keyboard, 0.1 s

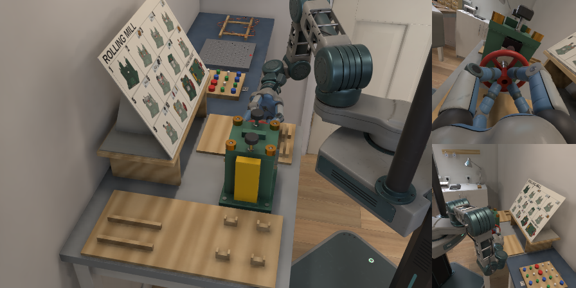R 124 775 1004, -26 15 -95, -87 39 30, 23, tips 0 -20 157, 22 0 157, 0 22 157, -21 0 157. Base. Camera 849, 0 63 77, 100 0 0

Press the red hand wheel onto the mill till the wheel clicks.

> s1 l1 x15
